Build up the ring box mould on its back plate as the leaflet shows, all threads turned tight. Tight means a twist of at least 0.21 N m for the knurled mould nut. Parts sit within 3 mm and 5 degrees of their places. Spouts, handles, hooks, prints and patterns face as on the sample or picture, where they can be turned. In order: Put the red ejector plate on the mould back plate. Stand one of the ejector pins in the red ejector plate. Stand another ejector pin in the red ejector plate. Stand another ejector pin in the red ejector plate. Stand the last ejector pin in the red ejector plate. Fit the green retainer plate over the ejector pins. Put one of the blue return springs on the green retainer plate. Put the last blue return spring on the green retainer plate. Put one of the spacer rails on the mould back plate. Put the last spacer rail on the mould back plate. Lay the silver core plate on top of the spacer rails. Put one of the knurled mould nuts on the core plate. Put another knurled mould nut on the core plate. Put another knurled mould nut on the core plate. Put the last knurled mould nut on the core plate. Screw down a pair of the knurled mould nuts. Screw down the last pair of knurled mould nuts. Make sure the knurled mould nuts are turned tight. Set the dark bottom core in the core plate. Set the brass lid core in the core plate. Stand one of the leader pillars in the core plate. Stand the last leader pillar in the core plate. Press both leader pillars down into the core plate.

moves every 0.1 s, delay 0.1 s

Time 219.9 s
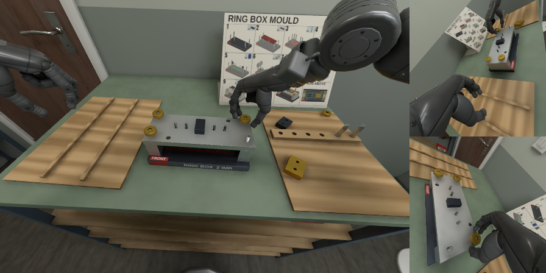C546 R525555324500600500434500575039t515520624i524573626m506574625r490541559l478541554e611517271 L421542315501600501424501435033t515477624i524429625m506429625r490460566l478461560e368532243 E496530

hold
Rr500500504l500500502
R501495499
R503485499r500500502
R511479503500499500500l501500502
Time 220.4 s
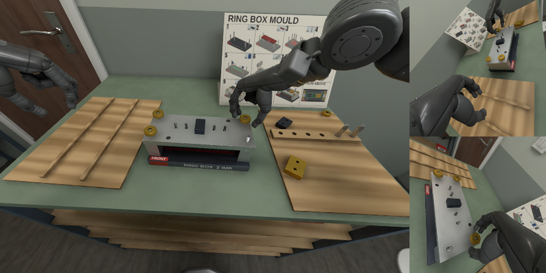C546 R525551324500600500434500575040t515519624i524574626m506574625r490540565l478540558e611517270 L421542315501600501424501435033t515477624i524429625m506429625r490460566l478461560e368532243 E496530

R528484509500498500500r500500501
R543494516500496500500
R551505519500496500500l500499501e520519485
R552511519500496500500e517517486
R551512519500496500500
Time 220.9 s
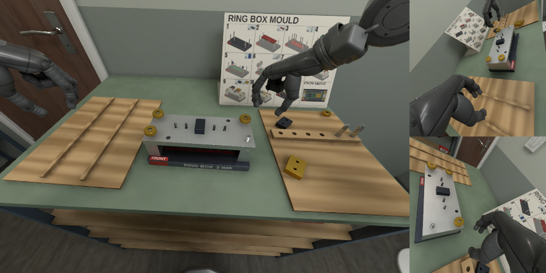C546 R544551331500600500430500571040t515519624i524574626m506574625r490540566l479539560e618523264 L421542315501600501424501435033t515477624i524429625m506429625r490460566l478461560e367532243 E496530

R550511518500495500500
R551513519500495500500
R551513519501496500500
R551512519501496499500
R550511519500495499500e502507501
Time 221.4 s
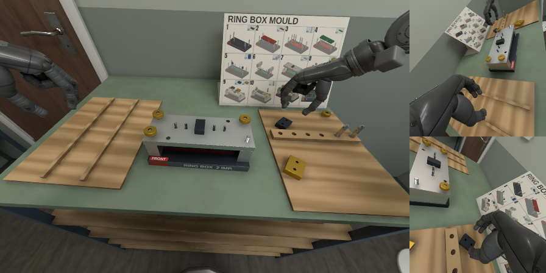C546 R570558341499600500425500566040t515519624i524574626m506574625r490540566l478539560e623532261 L421542315501600501424501435033t515477624i524429625m506429625r490460566l478461560e367533243 E496530

R550512519500495499500e500504503
R550512519500496500500e497504505
R551513519501496500500e495505511
R549512519501496499500e492503514
R549512518501495499500e487501521
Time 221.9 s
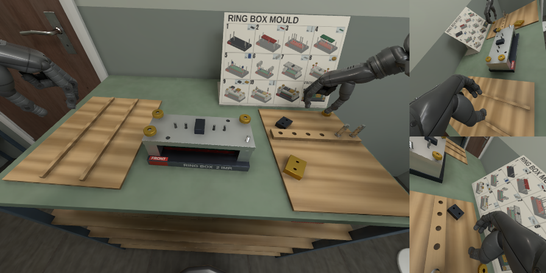C546 R595564351499600500420500560040t515519624i524574626m506574625r490540566l478539560e622533264 L421542315501600501424501435033t515477624i524429625m506429625r490460566l478461560e367532243 E496530

R545510517500496499500
R536507514500497500500
R525507509500498499500
R513502504
R504499500
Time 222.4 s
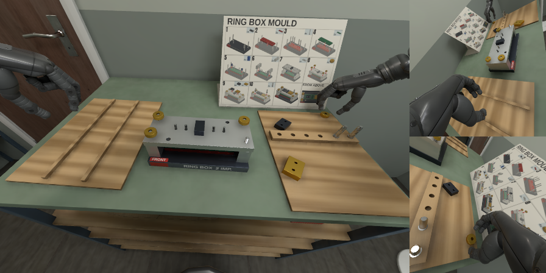C546 R611570358500600500417500556040t515519624i524574626m506574625r490540566l478539560e615535274 L421543316501600501424501435033t515477624i524429625m506429625r490460566l478461560e367533243 E496530

hold
hold
hold
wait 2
R498498499
hold
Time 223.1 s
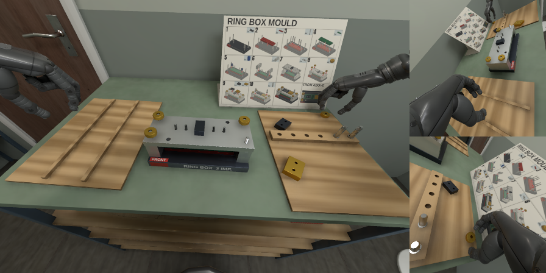C546 R611569358500600500417500556040t515519624i524574626m506574625r490540566l478539560e615535274 L421543316501600501424501435033t515477624i524429625m506429625r490460566l478461560e367533243 E496530

hold
R499499499
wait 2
R498504498
R495510497
R496513497
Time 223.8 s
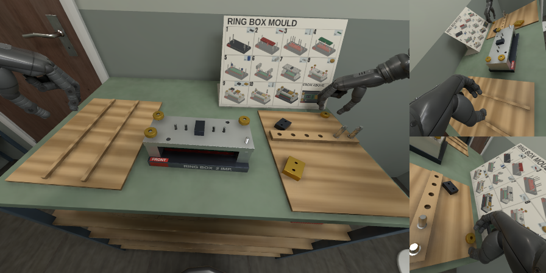C546 R610571358500600500417500556040t515519624i524574626m506574625r490540566l478539560e616536273 L421543316501600501424501435033t515477624i524429625m506429625r490460566l478461560e367533243 E496530

R498511498
R499506499500500501500
hold
hold
hold
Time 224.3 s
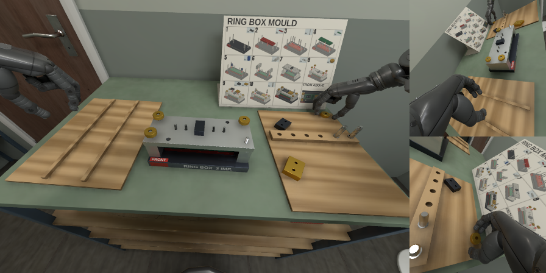C546 R610575357500600500417500556040t515519624i524574626m506574625r490540566l478539560e617538272 L421543316501600501424501435033t515477624i524429625m506429625r490460566l478461560e367533243 E496530

hold
Rt500502500i500497500m500498500
Rt500508500i500492500m500492500
Rt500512500i500488500m500488500
Rt500511500i500494500m500490500
Rt500504500i500494500
Rt500502499i499498499m500499499
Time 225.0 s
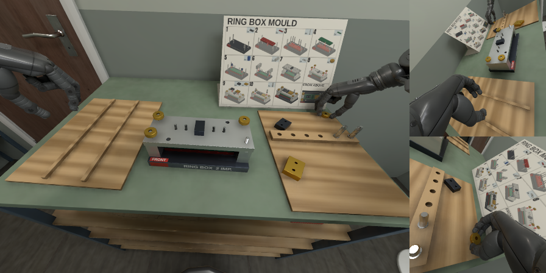C546 R610575357500600500417500556022t515527625i524565626m506565626r490540566l478539560e617538272 L421543316501600501424501435033t515477624i524429625m506429625r490460566l478461560e367533243 E496530

Rt501506498i499495499m500497498r500500498l501500498
Rt501512496i499495498m500495497r500500497
Rl501500497
Rt501512497i499493498m500494498r500500497l501500497
Rr500500497
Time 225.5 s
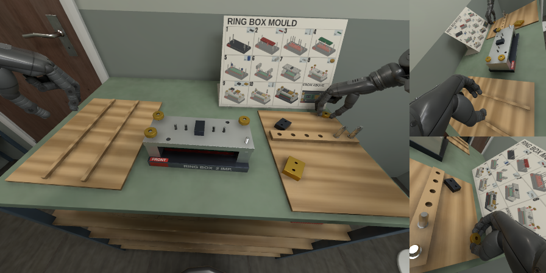C546 R610575357500600500417500556020t515528624i524563625m506565625r490540563l479539557e616538272 L421543316501600501424501435033t515477624i524429625m506429625r490460566l478461560e367533243 E496530

Rr500500497l501500498
Rr500500497l500500498
hold
R498495498r500501497l500500498
R493486495
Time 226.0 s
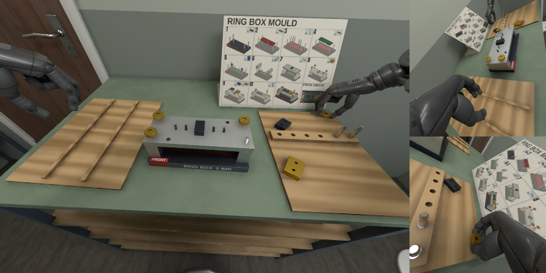C546 R609575357500600500417500556020t515528624i524563625m506564625r491540559l479539554e617538272 L421543316501600501424501435033t515477624i524429625m506429625r490460566l478461560e367533243 E496530

R484479490
R470478482r499501499l500501499
R459481475500499500500e516495476
R452483471e514495478
R451486471r500501499l500501499e511497482
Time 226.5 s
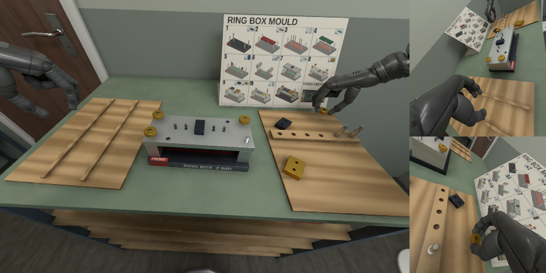C546 R592564346500600500417500555020t515528624i524563625m506564625r490541557l479540552e623534262 L421542315501600500424501435033t515477624i524429625m506429625r490460566l478461560e367533243 E496530

R451484471e508497486
R451487470500499500500e505497490
R451486471r500501499l500501499e502496494
R451486472e500494497
R451486471
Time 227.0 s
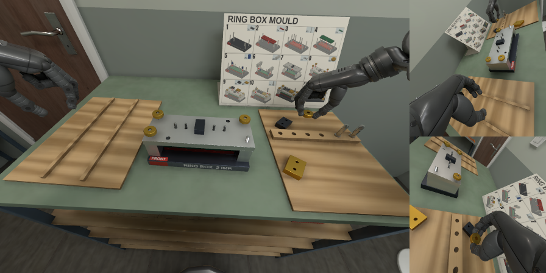C546 R570558334501600500416500555020t515528624i524563625m506564625r490543556l478542551e625532257 L421542315501600501424501435033t515477624i524429625m506429625r490460566l478461560e367532243 E496530

R451485471t502510498i499495499m500495499
R452485471500499501500
R452486471
R451486471t501510498m500495498e489482510
R451486471500499500500
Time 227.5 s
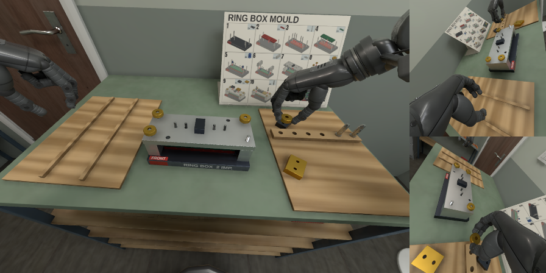C546 R545551320500600500416500554021t515528624i524563626m506564626r490543556l478542551e623527260 L421542315501600501424501435033t515477624i524429625m506429625r490460566l478461560e367532243 E496530

R452486471t501512497i499494498m500494497
R455489473
R463493478
R473499483m499495498
R486504490
